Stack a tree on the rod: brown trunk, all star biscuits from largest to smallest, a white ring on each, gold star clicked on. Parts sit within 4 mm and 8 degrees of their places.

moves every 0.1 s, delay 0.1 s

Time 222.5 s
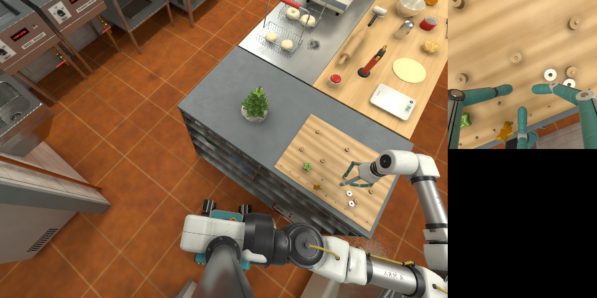C568 R641733298500600500497500400035t500476700i521512699m479512700e635650208

R520526477500497500500
R509519489
hold
hold
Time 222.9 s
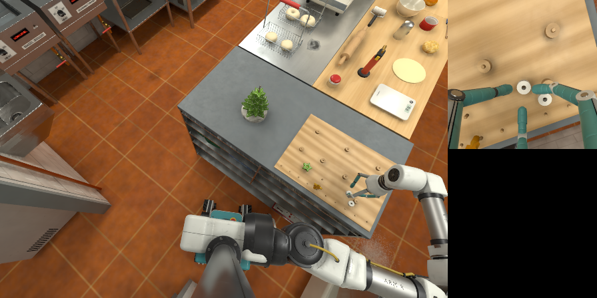C568 R648741291499600500500500400035t500476700i521512699m479512700e633650204

R498499499
hold
hold
hold
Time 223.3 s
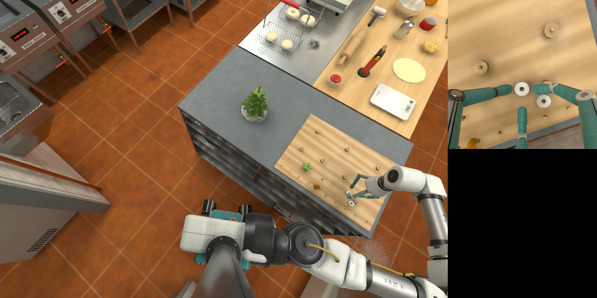C568 R648742290500600500500500400035t500476700i521512699m479512700e633650204

R499498500
R499498501
hold
hold
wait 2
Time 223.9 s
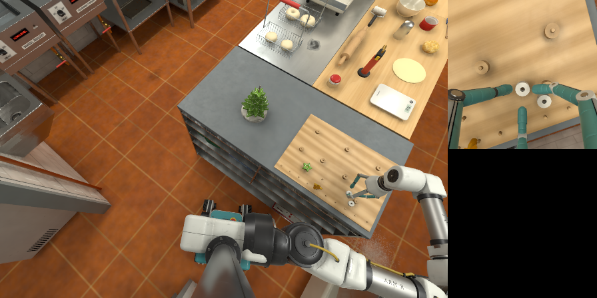C568 R648741291500600500500500400035t500476700i521512699m479512700e633650205

R499504500
R499509500
R500513500
R500514499e501504502
R499514499
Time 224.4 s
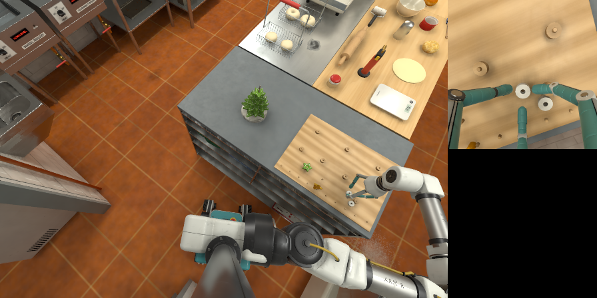C568 R648745291500600500500500400035t500476700i521512699m479512700e634650206

R499513499
R498508500
hold
R499500500
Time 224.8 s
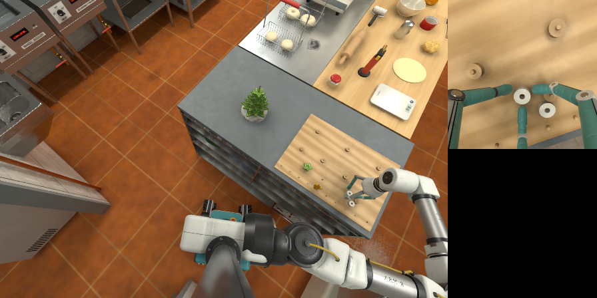C568 R648749291500600500500500400035t500476700i521512699m479512700e634650206

R499499499t500503500i498499500m503498500
Rt500506500i496497500m505497500
Rm505497500
Rt500506500i496497500m505497500
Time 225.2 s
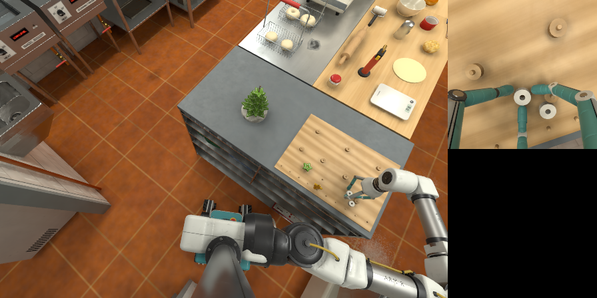C568 R648749291500600500500500400027t500480700i518510699m483510700e634650206

Rt500506500i496498500m505497500
Rt500502499i499500499m502499499
Rt500505498i493496498m507496497
Ri492495497m508495497
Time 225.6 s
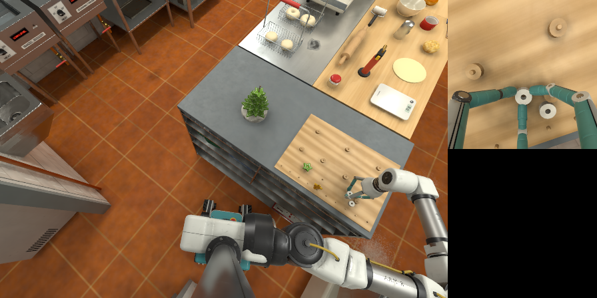C568 R648749291500600500500500400023t500483700i517510700m485509700e634650206

hold
hold
R499485500m507497498
R497471502
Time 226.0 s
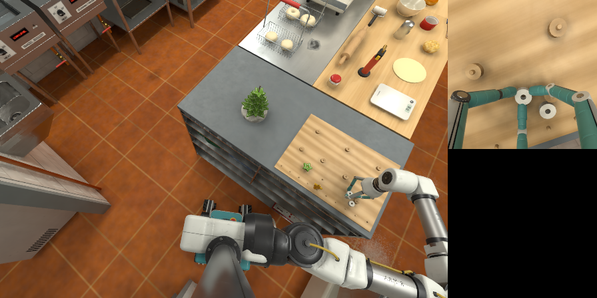C568 R648749291500600500500500400022t500483699i516509699m485508700e634650206

R486461513
R474460525
R464465538
R458470544
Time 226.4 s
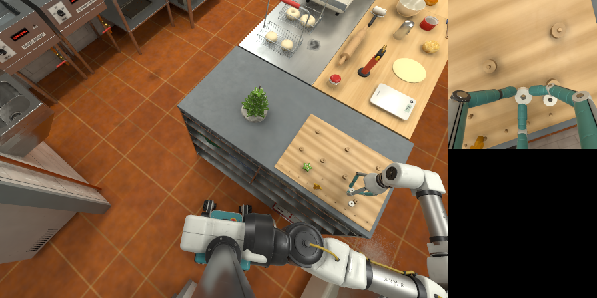C568 R645738295500600500500500400022t500483699i516509699m486508700e634649207

R456474547
R455475547
R455475547
R454475547
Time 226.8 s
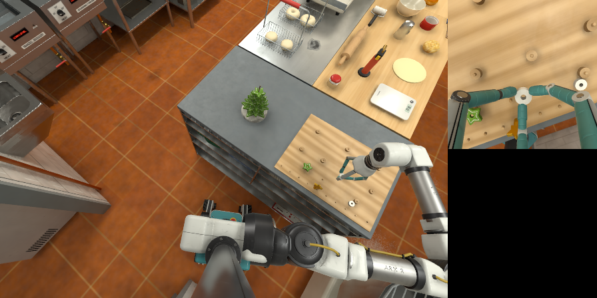C568 R628728312500600500500500400022t500483699i516509699m486508700e640650227

R454474547
R454474547e502497558
R454474547501500500500
R454475546
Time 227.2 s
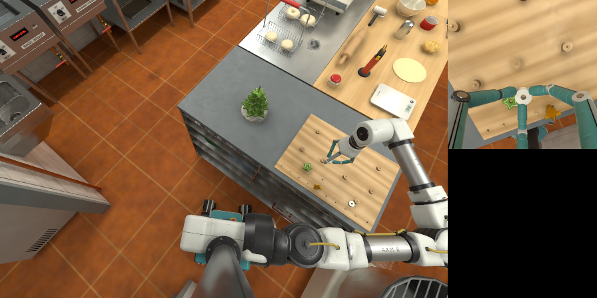C568 R613720329500600500500500400022t500483699i516509699m486508700e640651247

R454475546e492493560
R455475546e488490560
R455474547
R455474546
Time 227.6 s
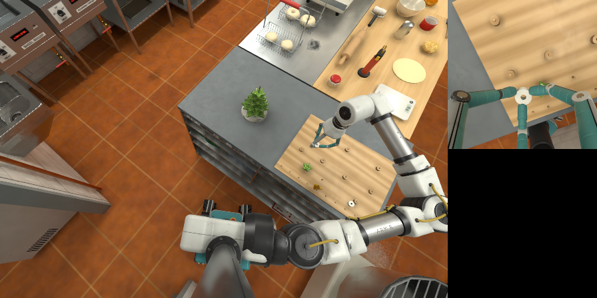C568 R598711345500600500500500400022t500483699i516509699m486508700e636647269

R455475546
R455475546
R454475547
R454474546
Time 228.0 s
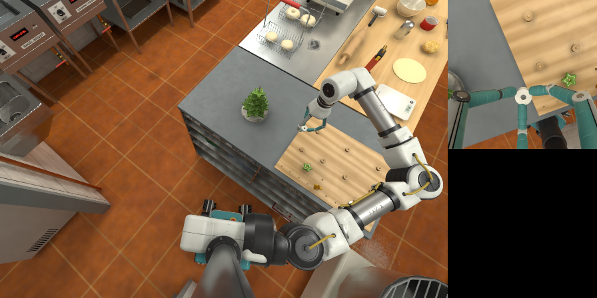C568 R585704360500600500500500400022t500483699i516509699m486508700e630645285

R454475546
R455475546
R455476546
R454476547502500499500
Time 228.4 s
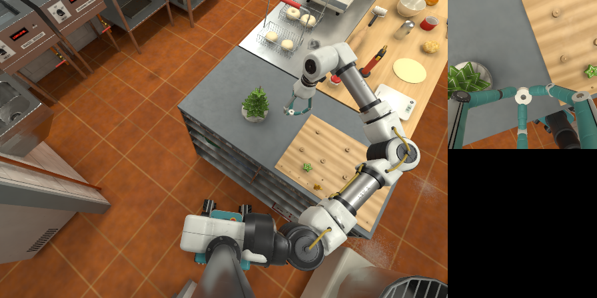C568 R570696376500600500500500400022t500483699i516509699m486508700e617640303

R453480547
R453484548
R453490549
R454496547501500500500
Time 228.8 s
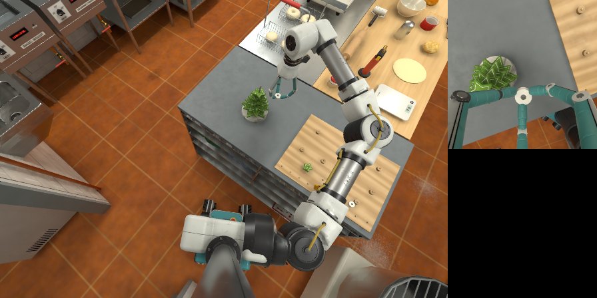C568 R552688395501600500500500400022t500483699i516509699m486508700e594635322

R461505538
R472512527
R485512514
R494506506
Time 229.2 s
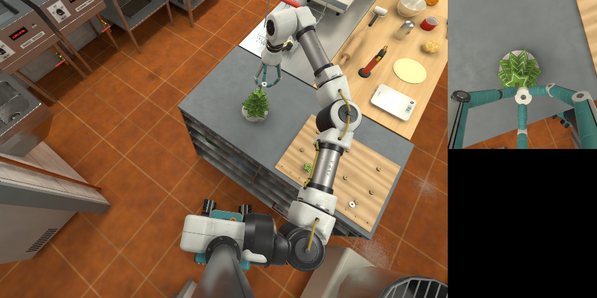C569 R541690407500600500500500400022t500483699i516509699m486508700e580635328

hold
hold
hold
hold
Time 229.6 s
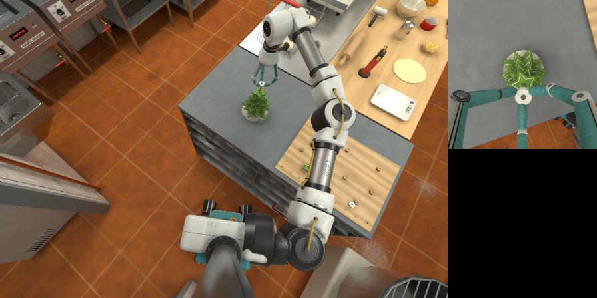C568 R540692409500600501500501400022t500483699i516509699m486508700e579635329

hold
R499499497
hold
hold
hold
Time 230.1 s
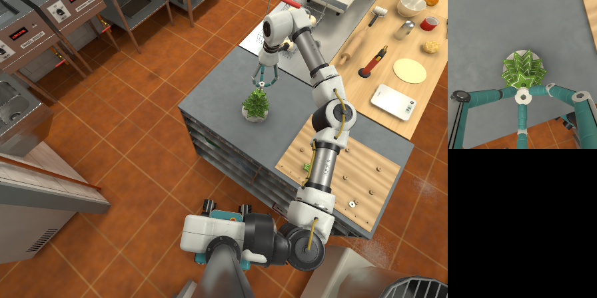C568 R540692409500600501500501400022t500483699i516509699m486508700e579635329

hold
R498501499500500501500
R498503499
R499506499500500501500
R499509499
R499518498
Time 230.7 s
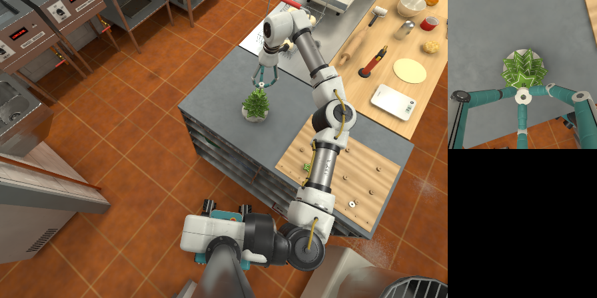C568 R540693409499600501500501400022t500483699i516509699m486508700e579636329

R498525498
R498528499
R498524499t500504499i495497498m506498498
R498515499t500501500i498499500m502499500
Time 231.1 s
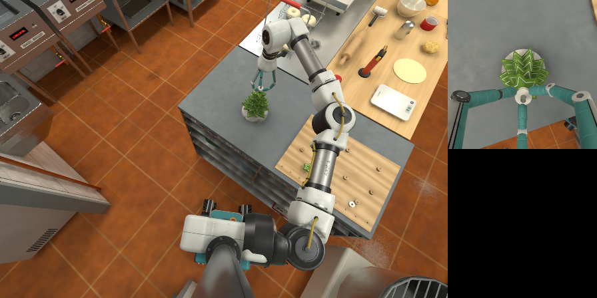C568 R540702409499600501500501400022t500483699i516509699m486508700e581641329

Rt500499500i501500500m499500500
Rt500499500i501501500m499500500
Rt500498500i501501500m498501500
Rt500497500i502501500m498501500
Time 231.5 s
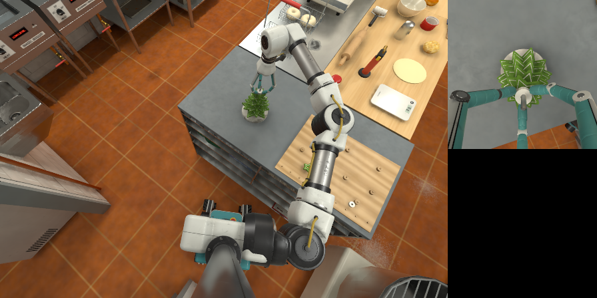C568 R540705409499600501500501400025t500482700i518510700m484509700e581642329

Rt500496500i503502500m497502500
Ri502501500m497502500
hold
Ri499500500
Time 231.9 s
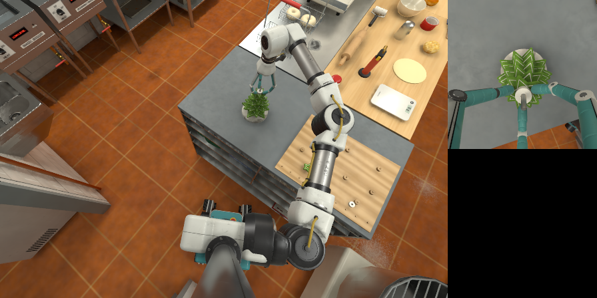C568 R540705409499600501500501400033t500478700i520511700m481511700e581642329

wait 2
R504488495t500496500i504502500m497502500
R512479491i504502500
R528478481
R542486470t500499500m499500500e546494476
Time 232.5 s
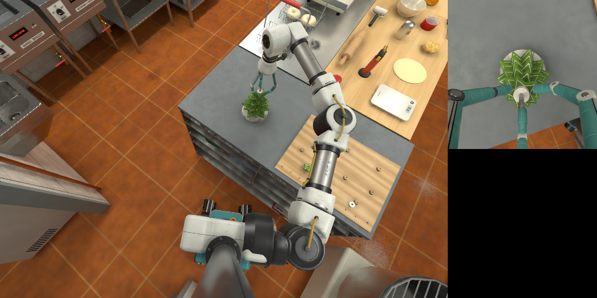C569 R541702407499600501500501400039t500474700i522513700m478513700e583641328

R547499459t500496500i503502500m496502500
R544511452
R537519447
R533523446
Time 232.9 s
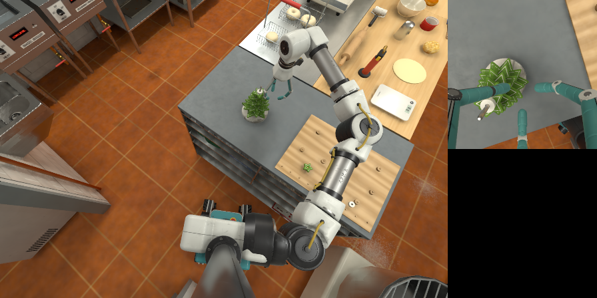C568 R558701394499600502500502400047t500470700i526515700m474515700e606642314

R532524445
R531525445498501500500
R532526445
R532525445
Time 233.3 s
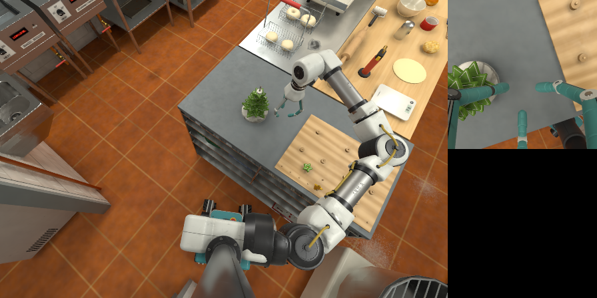C568 R569710375499600501500501400048t500470700i526515700m474515700e621647299

R532525445
R532525445
R532525444499501499500
R532525445
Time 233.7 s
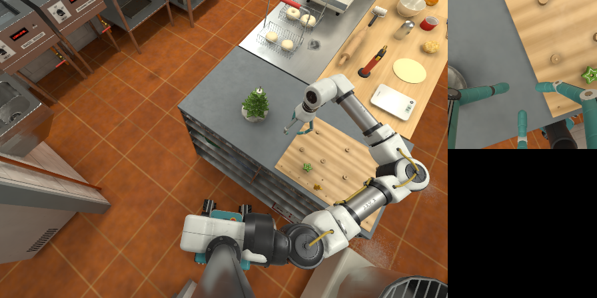C568 R579718359499600501499501400048t500470700i526515700m474515700e630650285

R531525445
R531525445
R531525445
R531525447
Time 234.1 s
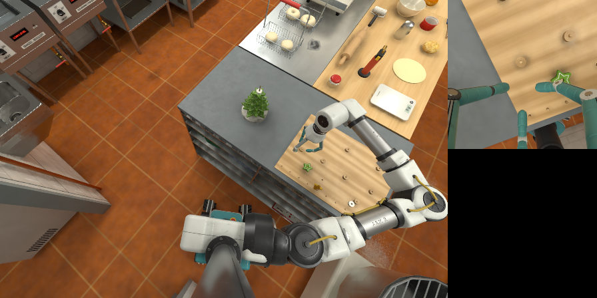C568 R590728340500600501498501400048t500470700i526515700m474515700e638653265

R525525456
R518524468
R509517482
hold
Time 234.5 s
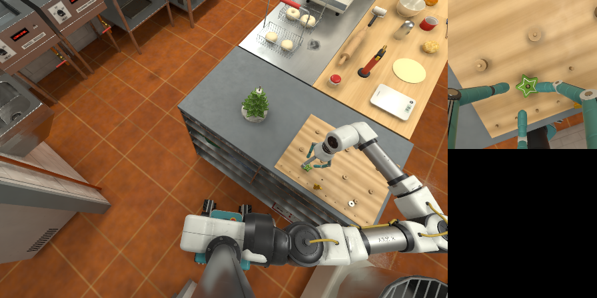C568 R600738324500600500498500400048t500470700i526515700m474515700e641654245

hold
hold
hold
R499504499500501500500
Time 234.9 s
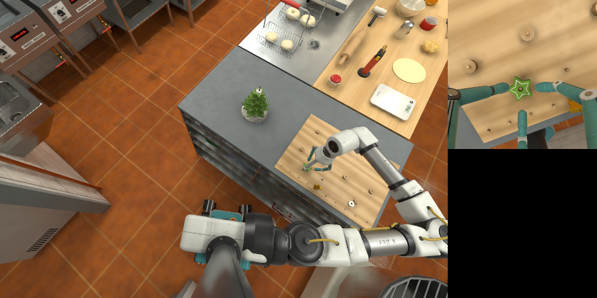C568 R601739323500600500498500400048t500470700i526515700m474515700e641654244

R499509499
R499513499499501500500
R499513500
R499514500
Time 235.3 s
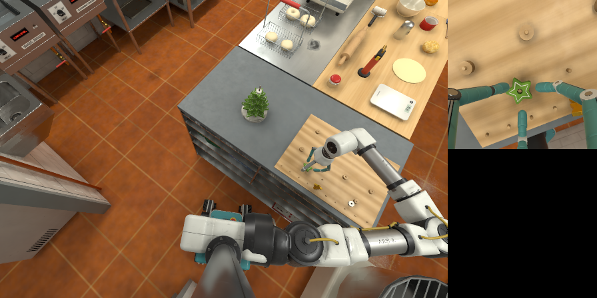C568 R601743323500600499497499400048t500470700i526515700m474515700e641654245

R499513499
R499509498
hold
hold
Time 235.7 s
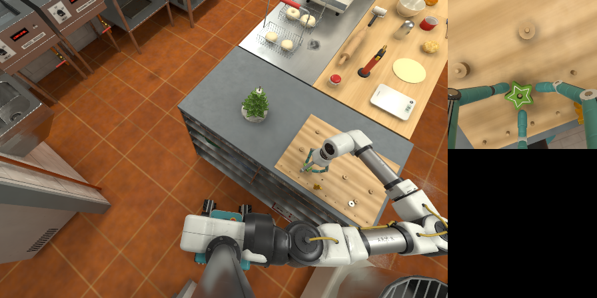C568 R601747323500600499497499400048t500470700i526515700m474515700e641655246

R498499499t500504500i497498500m504498500
Rt500506500i495497500m505497500
Rt500506500i495497500m506497500
Rt500506500i495497500m505497500
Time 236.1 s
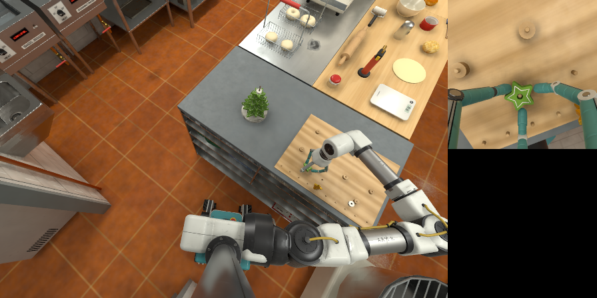C568 R601747322500600499497499400037t500475700i521513700m479513700e641655246

Rt500501500i495497500m505497500
Rt500502499i498499499m502498499
Rt500507498i494496498m507495497
Rt500512497i491493497m511493496
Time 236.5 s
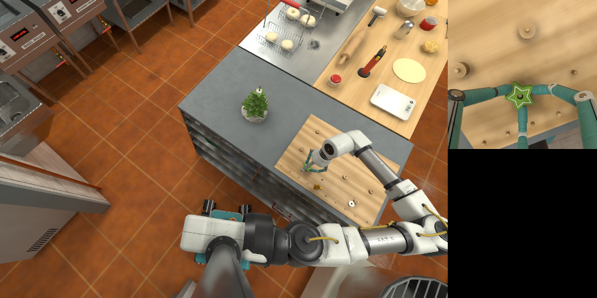C568 R601747322500600499497499400033t500476700i519512700m481511700e641655246

Rt500514496i488491496m513491496
Rm509491497
Rt500513496i492491496m506490497
Ri496490497m504489497
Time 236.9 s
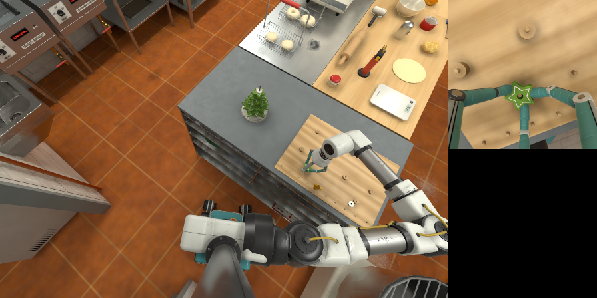C568 R601747322500600499497499400026t500477699i513511698m487511699e641655246

hold
hold
R498486501i497490498m504489497
R496473504500502500500
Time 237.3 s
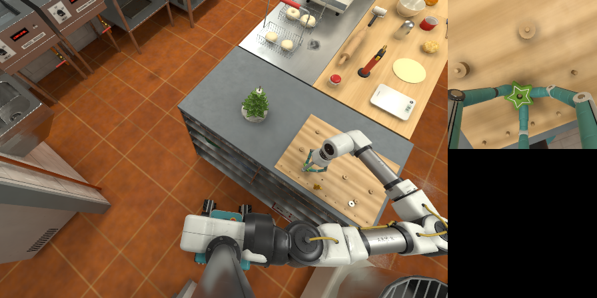C568 R601746322500600499497499400026t500476699i514510698m486510698e641655246

R487463516500506500500i498490498m503489497
R476461529500509499500e498494533
R468462540500512499500i498490498m502489498
R466462545500513499500
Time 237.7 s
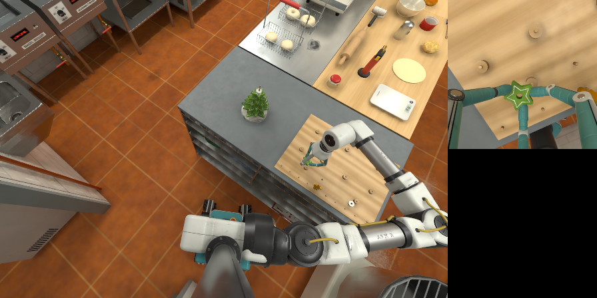C568 R596736329500600499490499401026t500476700i514510698m486510698e640654251

R466462544500514500500
R466462544500514500500
R465462544501514500500
R465462544501514500500
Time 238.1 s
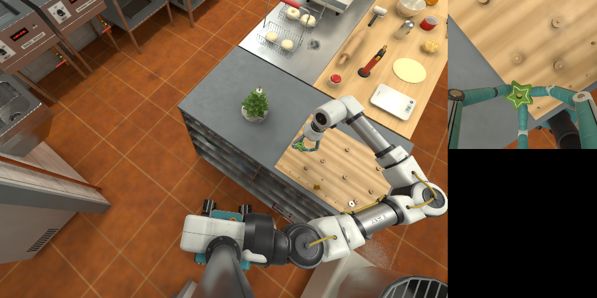C568 R585723345500600499473499404026t500476700i514509698m486509698e636651270

R465462544501514500500
R466462544501514500500
R465463544500513500500
R465462544501513499500
